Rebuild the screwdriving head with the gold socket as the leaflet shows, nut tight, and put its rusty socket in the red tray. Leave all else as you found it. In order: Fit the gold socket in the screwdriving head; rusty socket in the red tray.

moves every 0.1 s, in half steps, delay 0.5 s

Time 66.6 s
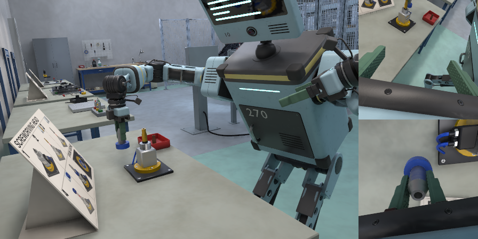C514 R433584519500600499557500418029e467525589 L567536433433542561564491576110e649576395

R566466440500472500500e497482462
R569488439500476500500e496486458
R566498442500480500500e496490458
R553504453500484500500e497494464
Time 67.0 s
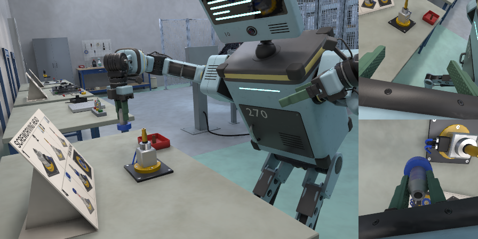C514 R440561514500600500572500431029e468517586 L567536433433542561564491576110e649576395

R534504469500490500500e499494477
R518502486e500496490
Re500498498
hold
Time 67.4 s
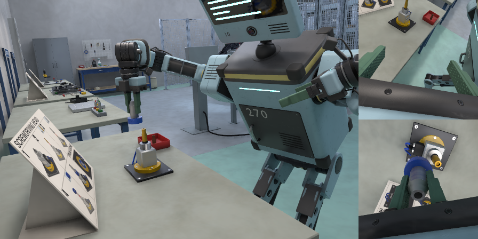C514 R454555502500600500584500446029e468512578 L567536433433542561564491576110e649576395

hold
R497518497
R497538497
R498550500
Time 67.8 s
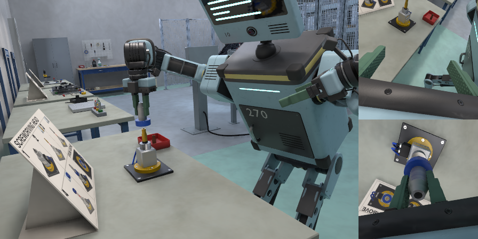C514 R460556496499600500587501451029e468510572 L567536433433542561564491576110e649576395

R498552500
R500550500
R500548500
R500536500
R500526500
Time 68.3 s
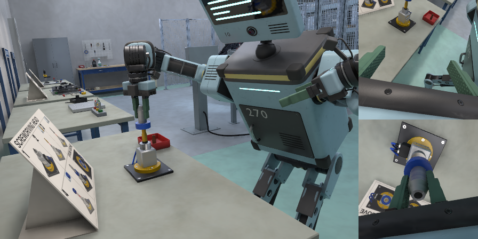C514 R460560496500600500587500451029e467512572 L567536433433542561564491576110e649576395

R500520500e496516501
R500518500
hold
R498508500
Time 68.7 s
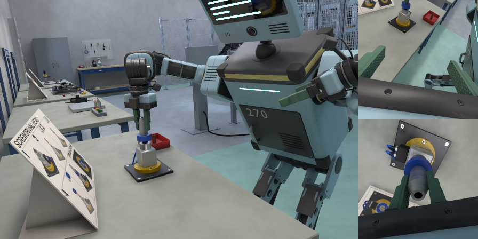C514 R460571496500600500587500451029e466515573 L567536433433542561564491576110e649576395

hold
hold
R498508500500500498537
hold
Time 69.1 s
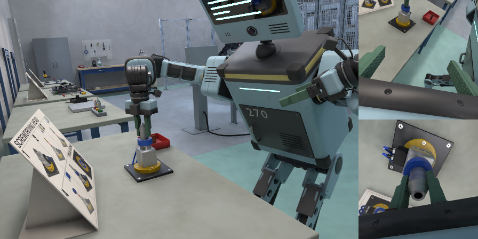C514 R460576496500600500587500451029e465518573 L567536433433542561564492576110e649576395

hold
hold
hold
hold
R500504500500494500500
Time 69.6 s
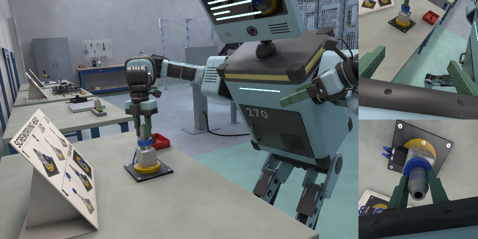C514 R460576496500600500587499451040e465518573 L567536433433542561564491576110e649576395

R500510500500486500500
R500516500500478500500
R500520500500474500500
R502520499500474500500
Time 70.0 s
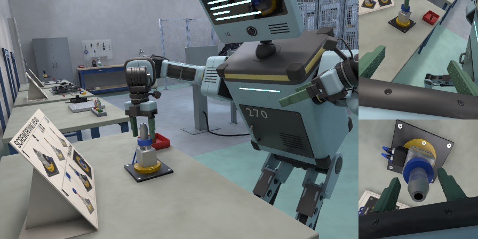C514 R460577496500600500587500451066e465519573 L567536433433542561564491576110e649576395

R502516499500478500500
R500510498500486500500
R500504500500494500500
hold
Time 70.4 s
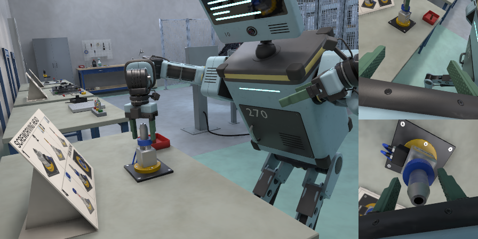C514 R460578495500600500591500460066e465519573 L567536433433542561564491576110e649576395

hold
R498500500500500500460
R498500500500500500460
R500500500500500500460
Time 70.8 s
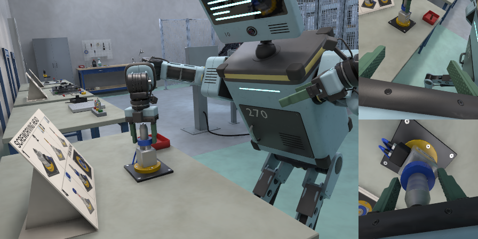C514 R460582495500600500597500475066e465521572 L567536433433542561564491576110e649576395

R500500500500500502490
R500500500500500502490
R500500500500500500490
hold
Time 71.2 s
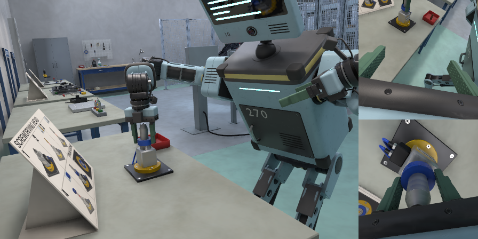C514 R460582495500600500597500475053e465521572 L567536433433542561564491576110e649576395

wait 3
R500500500500546500500e500500500
R500502500500592500500
R500502500500610502500e501494496
R500502500502610500500
R502502500502610500500e501494496
R502502499502610500500
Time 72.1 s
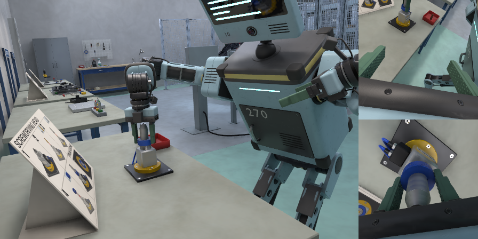C514 R460582495500600500597500475053e465521572 L567536433433542561564491576110e649576395

R502502499502610500500
R503502497502610500500e501492494
R503502497502610500500
R503502497502610500500e501492494
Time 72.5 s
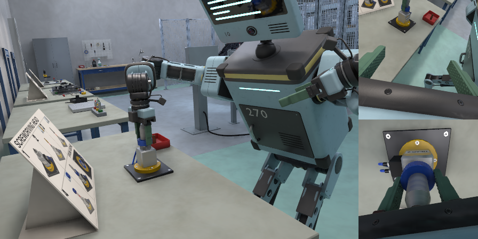C514 R460582495500600500555499416053e465519572 L567536433433542561564492576110e649576395

R501502494502610500500
R501502494500610500500e502490492
R501502494500610500500
R500502494500610500500e502492492
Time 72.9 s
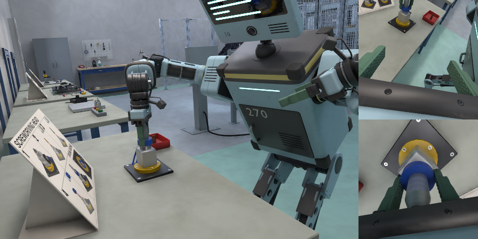C514 R460582496500600499476499403053e466517572 L567536433433542561564492576110e649576395

R500502492500610500500
R500502492500610502500
R498502491498610501500e503490497
R498502493500610502500e503490497
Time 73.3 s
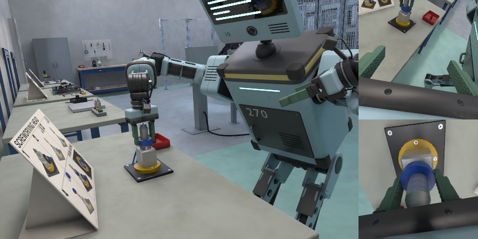C514 R460582496500600500412500452053e466515572 L567536434433542561564492576110e649576395

R496502493500610502500
R496502493500612502500e503488495
R496500493501610502500
R495500495501610502500
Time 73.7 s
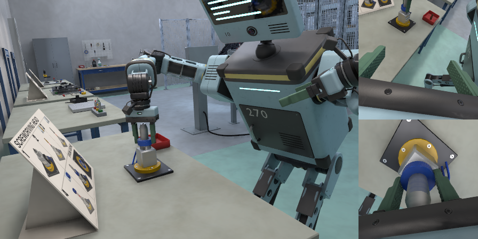C514 R460582496500600501405500531053e467512571 L567536434433542561564492576110e649576395

R495500495501610502500e506484493
R495500497501610502500
R495500497501610502500
R495500497503610503500e507480487
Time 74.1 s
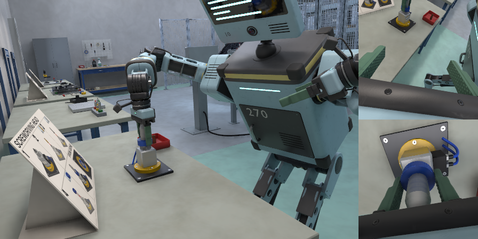C514 R461582496501600500458500591053e468510571 L568536433433542561564492576110e649576395

R496500499502610500500
R496500499502602500500
R496500499502566500500
hold
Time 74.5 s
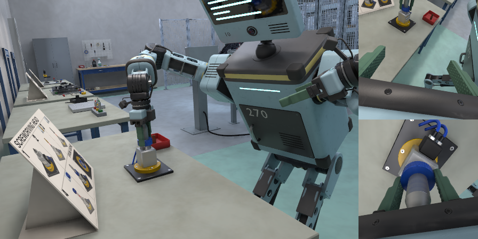C514 R461583496501600499538500592053e469507570 L568536433433542561564492576110e649576395

hold
hold
R498500500500500500511
hold
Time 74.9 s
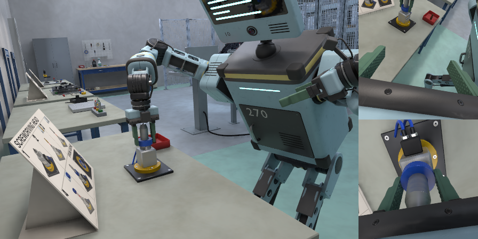C514 R460583495500600500593500537053e471502568 L567536433433542561564492576110e649576395

hold
hold
R500500500500474500500e495512505
R500500500500430500500
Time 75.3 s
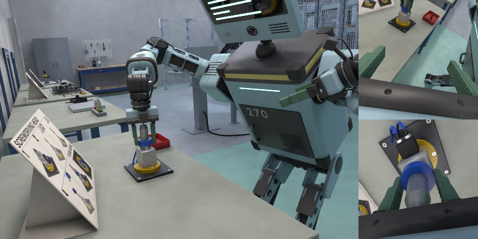C514 R460583495500600500596500527053e471501567 L567536433433542561564491576110e649576395

R500500502500400498500
R500500500500390498500e490524508
R500500500500388500500
R500500500498388500500
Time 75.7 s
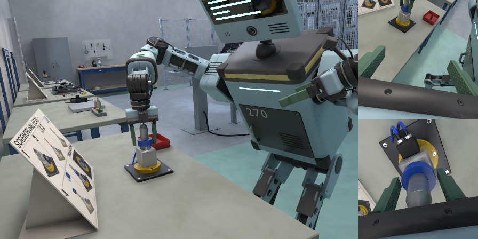C514 R460583495500600500596500529064e471501567 L567536433433542561564491576110e649576395

R500500500498388500500
R500500500500388500500e493520504
R500500500500388500500
R500500500500388500500
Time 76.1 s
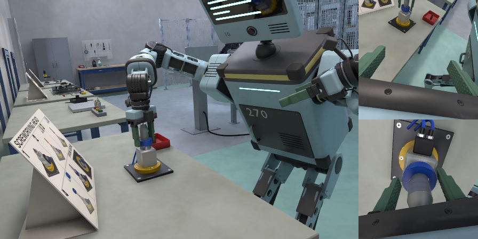C514 R460583495500600500552500585064e469505569 L567536433433542561564491576110e649576395

R500500500498388500500e495516505
R500500500500388500500
R500500500500388500500
R500500500500388500500e495516503
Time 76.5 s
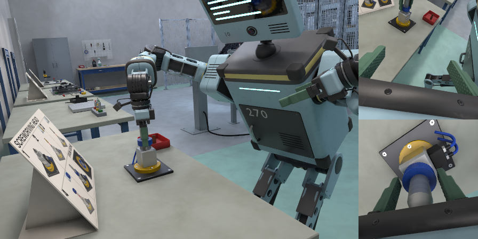C514 R460582495500600500471500596064e468509570 L567536433433542561564491576110e649576395

R500500500500388498500
R500502500500388498500
R500500500498390500500e497512503
R500500500498390500500
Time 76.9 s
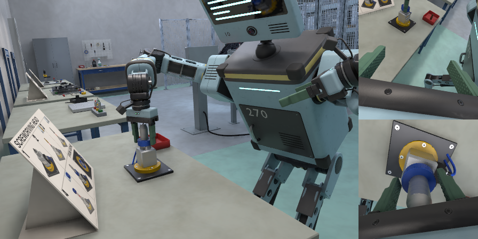C514 R460582495499600500410499543064e467512571 L567536433433542561564492576110e649576395

R500500500500388500500e497514505
R500500500500388500500
R500500500500388498500
R500498500500388498500e497512503
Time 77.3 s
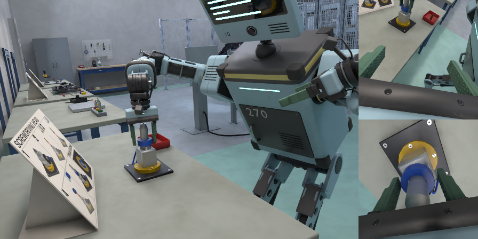C514 R460583495500600500408500461064e466514571 L567536433433542561564491576110e649576395

R500500500500414500500
R498502500500458500500
R500500500500488500500
hold
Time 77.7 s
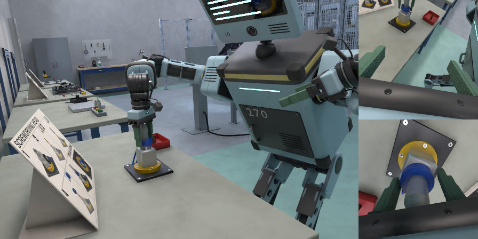C514 R460583495500600500467500406064e466517572 L567536433433542561564491576110e649576395

R500500500500502500460
R500500500500502500460
R500500500500500500460
R501498496500500500490
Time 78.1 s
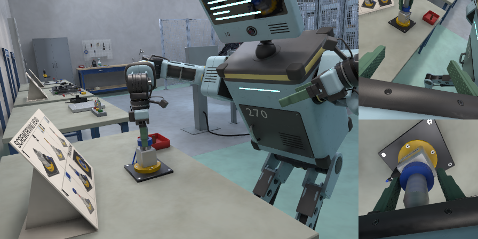C514 R460582495500600500516500401064e465519572 L567536433433542561564492576110e649576395

R501500496500524500490
R501500496500570500490
R501500496500602502500e502492500
R501500496500612502500
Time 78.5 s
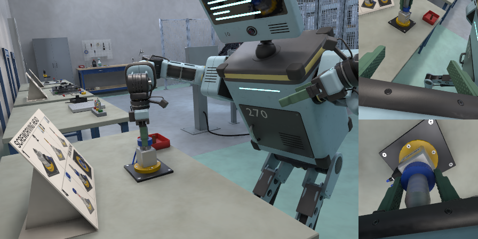C514 R460583496500600500516500401053e465519572 L567536433433542561564492576110e649576395

R501500496500612500500e502490499
R501500496500612500500
R499500496500614502500e501494494
R500500494500614502500
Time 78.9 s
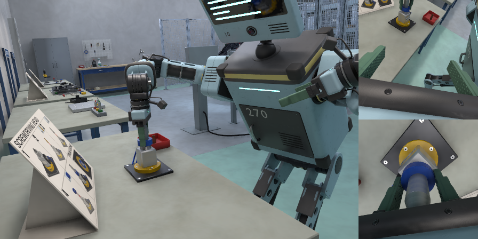C514 R460583496500600500483500401053e465518572 L567536433433542561564492576110e649576395

R500498494500614500500
R500498494500612502500e503486495
R500498494500614502500
R498498493500614502500e503488495
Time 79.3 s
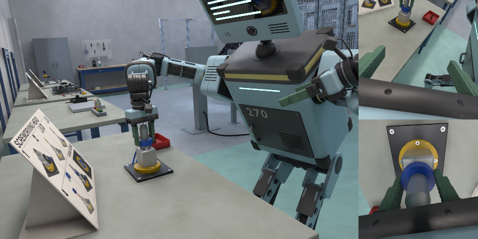C514 R460583496500600500416500446053e466516572 L567536433433542561564492576110e649576395

R497498495500614502500
R497498495500614502500
R497498495501614502500e506482493
R497498495501614502500
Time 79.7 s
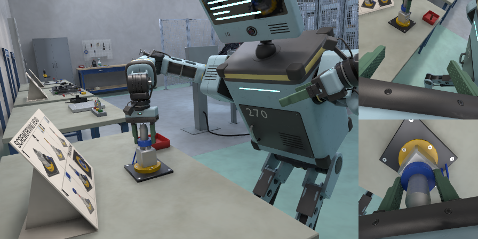C514 R460583496501600501403500526053e467513571 L567536433433542561564492576110e649576395

R497498495501614502500e504488493
R497498495501612502500
R497498497503614503500
R497498497503614503500e507480487
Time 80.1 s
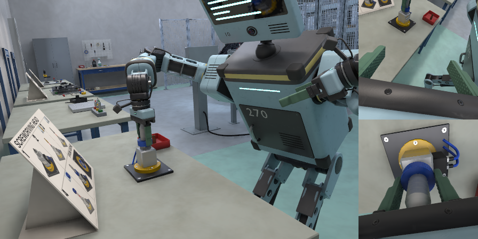C514 R460583496501600500455501589053e468510571 L567536433433542561564492576110e649576395

R497498497502614500500
R497498497502614500500
R499498498502588500500
R499498498500544500500
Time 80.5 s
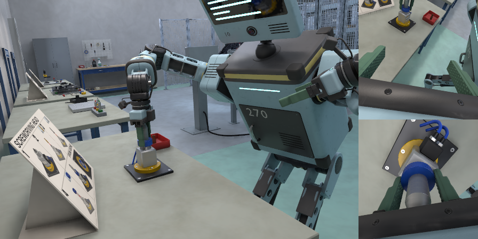C514 R460583496501600499536501593053e469508570 L567536433433542561564492576110e649576395

hold
hold
R499498498500502500511
hold
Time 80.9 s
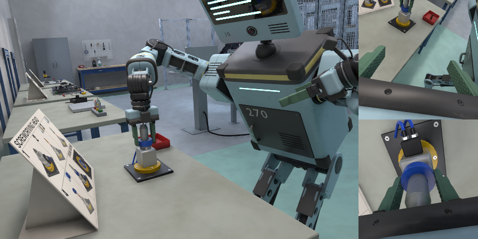C514 R460583496500600500593500538053e470503568 L567536433433542561564492576110e649576395

hold
hold
R500500500500492500500
R500500500500454498500e492516506
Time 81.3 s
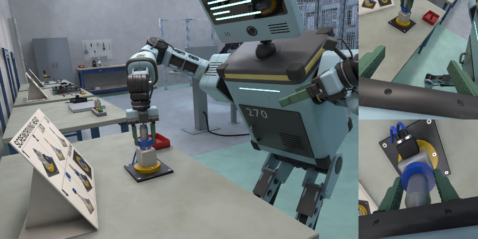C514 R460583496500600500596500528053e471502567 L567536433433542561564491576110e649576395

R500500500500412498500
R500502502500392500500
R500500500498388500500e492520508
R500500500498386500500
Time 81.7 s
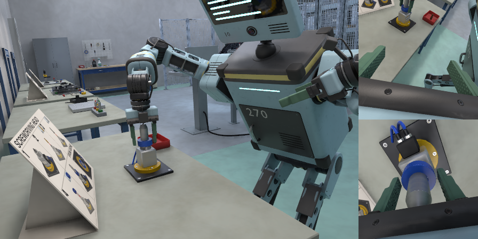C514 R460583495500600500596500527064e471501567 L567536433433542561564491576110e649576395

R500500500500388500500e493520504
R500500500500388500500
R500500500500388500500
R500500500500388500500e495516505
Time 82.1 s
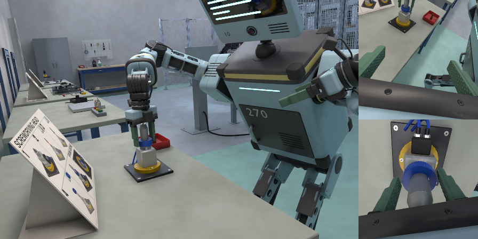C514 R460583495500600500561500580064e470504568 L567536433433542561564491576110e649576395

R500502500500388500500
R500500502500390498500
R500500500499388498500e495516505
R500500500498388500500
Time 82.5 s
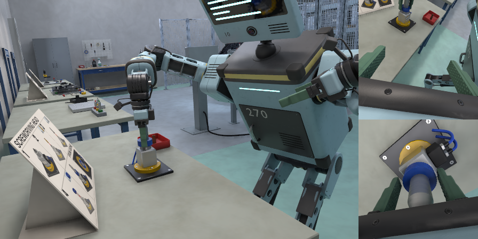C514 R460582495500600500481500598064e468509570 L567536433433542561564491576110e649576395

R500500500500388500500e495516503
R500500500500388500500
R498500500500390500500
R500500500500388500500e497512503
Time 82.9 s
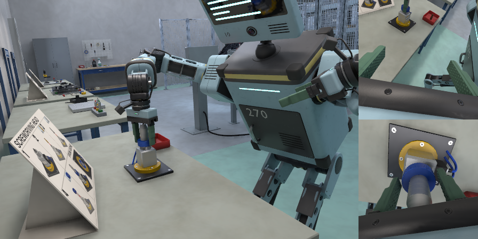C514 R460583495500600501415500552064e467511570 L567536433433542561564491576110e649576395

R500500500500388498500
R500502500500388498500
R500500498498388500500e497512503
R502500500498388500500
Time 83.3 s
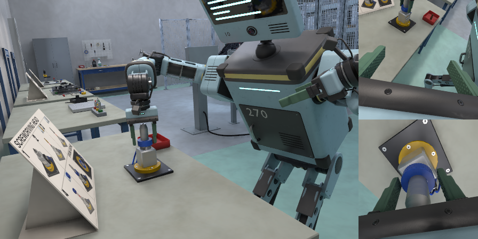C514 R460583495500600500404500472064e466515571 L567536433433542561564491576110e649576395

R500500502500396500500
R500500500500434500500e498508500
hold
hold
